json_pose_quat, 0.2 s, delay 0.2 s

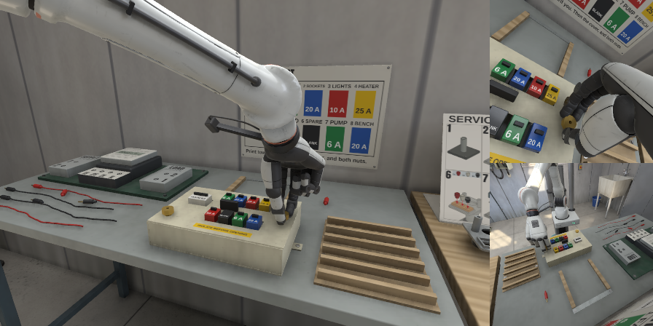R 625 -210 904, 0 1 -100, 100 1 0, 15, tips 14 49 175, 34 82 177, 9 88 177, -14 57 83, -30 57 75. Base. Camera 108 -402 1189, 84 45 -30, 47 -88 -1
{"arm": {"position": [0.625, -0.210, 0.904], "rotation": [0.004, -0.704, -0.710, -0.002], "gripper": 0.015, "thumb": [0.014, 0.049, 0.175], "index": [0.034, 0.082, 0.177], "middle": [0.009, 0.088, 0.177], "ring": [-0.014, 0.057, 0.083], "little": [-0.030, 0.057, 0.075]}, "base": [0.000, 0.000, 0.000]}

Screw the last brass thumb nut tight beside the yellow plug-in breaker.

{"arm": {"position": [0.626, -0.211, 0.906], "rotation": [-0.001, -0.814, -0.581, 0.000], "gripper": 0.000, "thumb": [0.031, 0.090, 0.157], "index": [0.030, 0.064, 0.169], "middle": [0.007, 0.065, 0.166], "ring": [-0.015, 0.060, 0.080], "little": [-0.031, 0.059, 0.072]}}
